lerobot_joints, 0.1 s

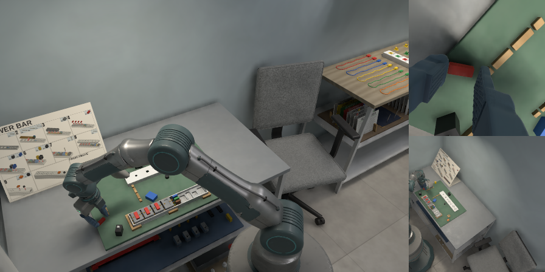R joints -41 48 79 -13 57 -153, 543 386 842, 8 -18 -98, 37 -91 20, 35. Torso joints 112. Base. Camera -285 532 1862, 62 -46 -64, -59 -81 1
{"j1.pos": -41.1, "j2.pos": 48.0, "j3.pos": 78.6, "j4.pos": -12.8, "j5.pos": 57.5, "j6.pos": -153.5, "grip.pos": 38, "t1.pos": 112.0, "forward.pos": 0.0, "left.pos": 0.0, "turn_left.pos": 0.0}

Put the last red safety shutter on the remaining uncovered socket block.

{"j1.pos": -41.2, "j2.pos": 48.1, "j3.pos": 78.5, "j4.pos": -12.8, "j5.pos": 57.6, "j6.pos": -153.0, "grip.pos": 38, "t1.pos": 112.0, "forward.pos": 0.2, "left.pos": -0.2, "turn_left.pos": 0.0}
